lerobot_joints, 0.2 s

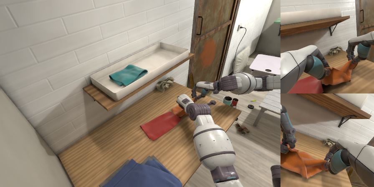R joints 61 46 -33 127 9 -97 77, 714 -279 101, 31 1 -95, 78 -57 25, 0, tips 23 52 151, 29 73 155, 6 71 154. L joints 89 30 -63 103 53 -45 36, 768 -135 131, 5 -49 -87, -78 53 -34, 0, tips 21 -52 152, 25 -72 155, 5 -63 152. Torso joints 374. Base. Camera 689 638 844, 36 -71 -61, -92 -37 -11
{"right_j1.pos": 60.8, "right_j2.pos": 46.3, "right_j3.pos": -32.7, "right_j4.pos": 127.2, "right_j5.pos": 9.4, "right_j6.pos": -96.9, "right_j7.pos": 77.2, "right_grip.pos": 0, "right_thumb_x.pos": 23.1, "right_thumb_y.pos": 52.3, "right_thumb_z.pos": 150.6, "right_index_x.pos": 29.1, "right_index_y.pos": 73.1, "right_index_z.pos": 154.6, "right_middle_x.pos": 5.6, "right_middle_y.pos": 71.2, "right_middle_z.pos": 154.2, "left_j1.pos": 89.4, "left_j2.pos": 29.5, "left_j3.pos": -62.6, "left_j4.pos": 103.0, "left_j5.pos": 53.4, "left_j6.pos": -45.1, "left_j7.pos": 36.0, "left_grip.pos": 0, "left_thumb_x.pos": 21.3, "left_thumb_y.pos": -52.2, "left_thumb_z.pos": 152.1, "left_index_x.pos": 25.0, "left_index_y.pos": -71.7, "left_index_z.pos": 154.9, "left_middle_x.pos": 5.1, "left_middle_y.pos": -63.0, "left_middle_z.pos": 152.4, "t1.pos": 373.6, "forward.pos": 0.0, "left.pos": 0.0, "turn_left.pos": 0.0}

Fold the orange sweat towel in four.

{"right_j1.pos": 60.8, "right_j2.pos": 48.2, "right_j3.pos": -31.0, "right_j4.pos": 128.0, "right_j5.pos": 12.6, "right_j6.pos": -95.1, "right_j7.pos": 76.9, "right_grip.pos": 0, "right_thumb_x.pos": 25.2, "right_thumb_y.pos": 76.9, "right_thumb_z.pos": 139.4, "right_index_x.pos": 28.9, "right_index_y.pos": 51.0, "right_index_z.pos": 145.5, "right_middle_x.pos": 6.6, "right_middle_y.pos": 60.5, "right_middle_z.pos": 149.3, "left_j1.pos": 89.8, "left_j2.pos": 28.8, "left_j3.pos": -62.4, "left_j4.pos": 103.7, "left_j5.pos": 49.0, "left_j6.pos": -47.4, "left_j7.pos": 39.0, "left_grip.pos": 0, "left_thumb_x.pos": 26.0, "left_thumb_y.pos": -81.6, "left_thumb_z.pos": 138.5, "left_index_x.pos": 28.5, "left_index_y.pos": -47.3, "left_index_z.pos": 145.0, "left_middle_x.pos": 6.7, "left_middle_y.pos": -57.3, "left_middle_z.pos": 149.5, "t1.pos": 373.4, "forward.pos": -0.1, "left.pos": 0.0, "turn_left.pos": 0.0}
